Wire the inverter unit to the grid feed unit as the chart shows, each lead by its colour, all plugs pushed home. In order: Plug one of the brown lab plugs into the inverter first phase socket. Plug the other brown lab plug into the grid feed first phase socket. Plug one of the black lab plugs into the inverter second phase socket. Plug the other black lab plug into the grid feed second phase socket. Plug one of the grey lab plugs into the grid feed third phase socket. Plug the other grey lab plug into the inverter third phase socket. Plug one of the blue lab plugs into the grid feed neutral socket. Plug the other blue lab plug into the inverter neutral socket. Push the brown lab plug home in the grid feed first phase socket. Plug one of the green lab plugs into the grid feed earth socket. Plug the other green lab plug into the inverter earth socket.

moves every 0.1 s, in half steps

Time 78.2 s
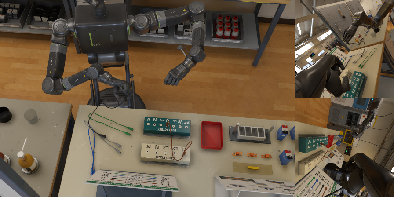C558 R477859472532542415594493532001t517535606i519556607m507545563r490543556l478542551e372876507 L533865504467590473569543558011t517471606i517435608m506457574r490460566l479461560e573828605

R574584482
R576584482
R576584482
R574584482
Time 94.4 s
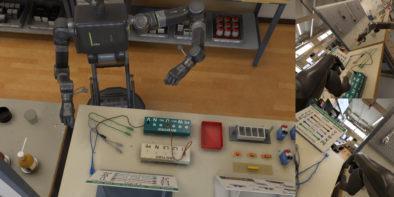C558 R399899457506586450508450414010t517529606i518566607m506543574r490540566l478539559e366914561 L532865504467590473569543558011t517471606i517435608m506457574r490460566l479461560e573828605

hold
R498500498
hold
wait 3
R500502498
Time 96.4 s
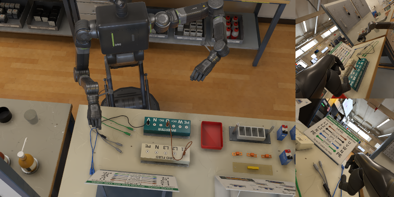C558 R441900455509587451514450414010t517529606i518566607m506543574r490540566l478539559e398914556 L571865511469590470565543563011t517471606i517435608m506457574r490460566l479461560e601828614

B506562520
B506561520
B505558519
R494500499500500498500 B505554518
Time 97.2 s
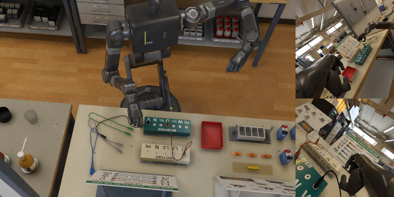C558 R494900457514587452521450416010t517529606i518566607m506543574r490540566l478539559e444914554 L619865525472590468559543569011t517471606i517435608m506457574r490460566l479461560e641828631

B502514504
hold
hold
hold
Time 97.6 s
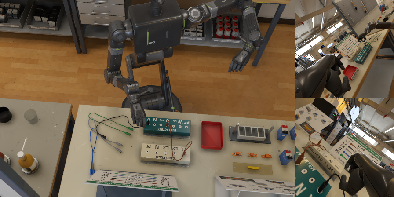C558 R497900457514587452521450416010t517529606i518566607m506543574r490540566l478539559e448914554 L621865526472590468558543569011t517471606i517435608m506457574r490460566l479461560e644828632

hold
hold
hold
hold
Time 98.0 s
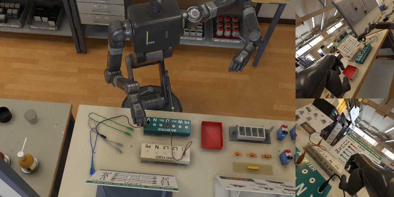C558 R497900457514587452522450416010t517529606i518566607m506543574r490540566l478539559e448914554 L622865526472590468558543569011t517471606i517435608m506457574r490460566l479461560e644828632

hold
hold
R484502499503504495500
R467504498507510493500
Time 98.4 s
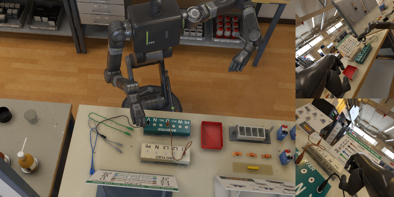C558 R496900457515587453519451415010t517529606i518566607m506543574r490540566l478539559e448914554 L621865526472590468558543569011t517471606i517435608m506457574r490460566l479461560e644828632

R440506497513518485500
R422508496519524480500
R410510497520530478500
R406510498522530477500
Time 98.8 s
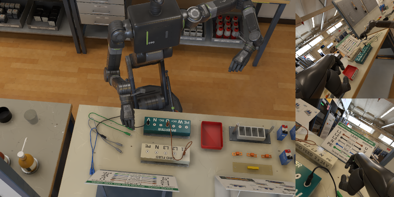C558 R481902456519590460500460408010t517529606i518566607m506543574r490540566l478539559e446914556 L621865526472590468558543569011t517471606i517435608m506457574r490460566l479461560e644828632

R406512498522530477500
R404512498522530477500
R404514500522530477500
R405512502522530477500
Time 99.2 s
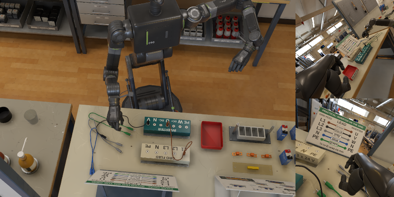C558 R464904457526592470477476406010t517529606i518566607m506543574r490540566l478539559e445914555 L621865526472590468558543569011t517471606i517435608m506457574r490460566l479461560e644828632

R405512504522530477500
R407514505522530477500
R411518505521530480500
R419526501519526482500
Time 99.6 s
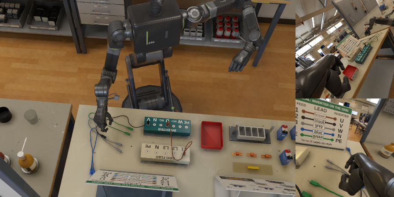C558 R447907458534591477456494410010t517529606i518566607m506543574r490540566l478539559e442913553 L621865526472590468558543569011t517471606i517435608m506457574r490460566l479461560e644828632

R440542495512518488500
R462556491507510493500
R480556492
R490542492
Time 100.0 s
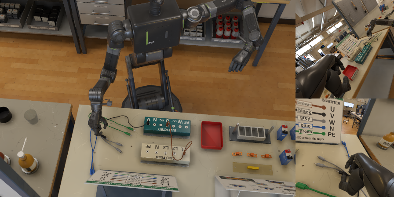C558 R440917456537590479450500413010t517529606i518566607m506543574r490540566l478539559e442913555 L621865526472590468558543569011t517471606i517435608m506457574r490460566l479461560e644828632

R497524494
R499512496
hold
hold
hold
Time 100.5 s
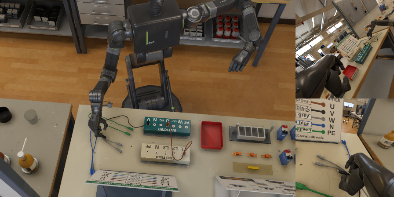C558 R440919456537590479450500413010t517529606i518566607m506543574r490540566l478539559e442913556 L621865526472590468558543569011t517471606i517435608m506457574r490460566l479461560e644828632

R495508493502498500500
R491520487502496500500
R491530483
R491536485500496500500
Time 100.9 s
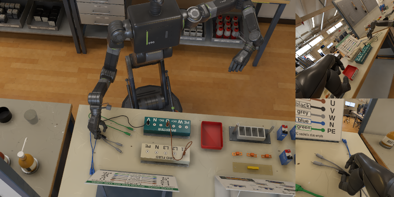C558 R439923454537591480452500412010t517529606i518566607m506543574r490540566l478539559e441913555 L621865526472590468558543569011t517471606i517435608m506457574r490460566l479461560e644828632

R494532491
R497528496
R500522500
R500518500
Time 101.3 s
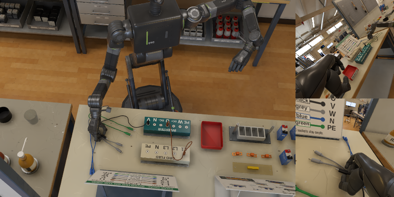C558 R439928453537591480453500412010t517529606i518566607m506543574r490540566l478539559e442913557 L621865526472590468558543569011t517471606i517435608m506457574r490460566l479461560e644828632

R498514498
hold
R500506498
hold
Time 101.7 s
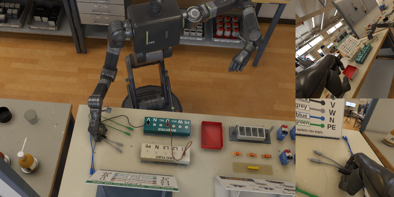C558 R439929453537591480453500412010t517529606i518565607m506543574r490540566l478539559e442913557 L621865526472590468558543569011t517471606i517435608m506457574r490460566l479461560e644828632

Rm500501501
hold
hold
Rt500502501i500498501
